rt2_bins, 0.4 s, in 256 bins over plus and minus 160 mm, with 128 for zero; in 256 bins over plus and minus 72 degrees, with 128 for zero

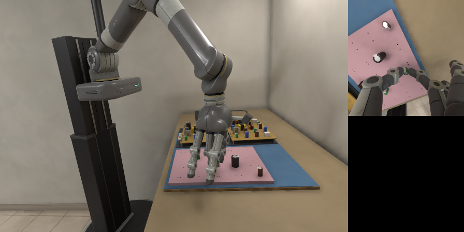R 647 -227 78, 0 0 -100, -21 -98 0, 9, tips 0 -17 175, 30 112 167, 0 15 178, -30 106 170. Base. Camera 780 -785 381, -42 87 -26, 91 40 -10

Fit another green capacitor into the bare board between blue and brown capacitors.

0 102 192 132 128 128 128 255 128 128 128 128 122 132 128 128 128 128 128 128 128 128 128
